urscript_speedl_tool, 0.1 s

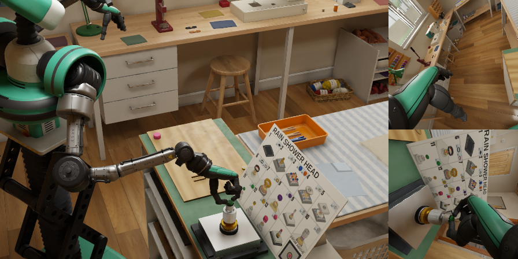R 111 1027 1131, 29 78 -55, 88 1 48, 6, tips 18 32 107, 18 60 108, 6 45 65, -10 41 59, -22 41 53. L -328 785 1881, 0 100 0, -61 0 -80, 96, tips 15 12 123, 21 -106 124, 4 -106 125, -13 -107 122, -28 -104 102. Base. Camera 1189, 0 56 83, 100 0 0

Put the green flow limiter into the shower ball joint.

speedl(in_tool([0.001, 0.004, 0.001, 0.00, 0.00, 0.00]), a=5) # right
rq_move(255) # right
set_thumb([0.000, 0.000, 0.000]) # right
set_index([0.000, 0.000, 0.000]) # right
set_middle([0.000, 0.000, 0.000]) # right
set_ring([0.000, 0.000, 0.000]) # right
set_little([0.000, 0.000, 0.000]) # right
speedl(in_tool([0.000, 0.000, 0.000, 0.00, 0.00, 0.00]), a=5) # left
rq_move(0) # left
set_thumb([0.000, 0.000, 0.000]) # left
set_index([0.000, 0.000, 0.000]) # left
set_middle([0.000, 0.000, 0.000]) # left
set_ring([0.000, 0.000, 0.000]) # left
set_little([0.000, 0.000, 0.000]) # left
set_base([0.000, 0.000, 0.00])
